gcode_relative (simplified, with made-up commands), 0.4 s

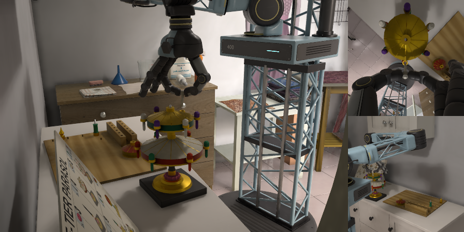R 624 183 1056, 0 1 -100, 41 -91 -1, 10, tips 0 -19 158, 30 110 168, 0 14 160, -30 110 169. Base. Camera 1205 898 1283, -58 -76 -30, -79 61 -2

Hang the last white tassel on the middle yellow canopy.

G91 G1 X3.9 Y3.1 Z-4.7 A-3.2 B6.1 C0.3 S0.0
